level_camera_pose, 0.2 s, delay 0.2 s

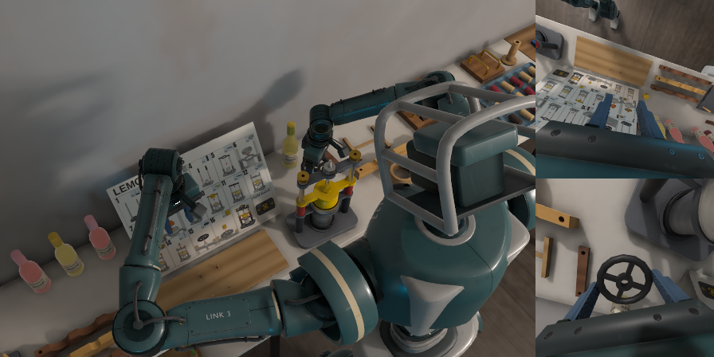R 131 1239 934, 0 100 1, -44 1 -90, 90. L -206 991 594, 0 100 0, -81 0 -59, 42. Base. Camera 1321, -1 81 58, 100 1 0
R533810484500600501456501410090 L449748399500600500419500441042 B500500500

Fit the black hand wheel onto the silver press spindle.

R533785483500600501454500411078 L449747399
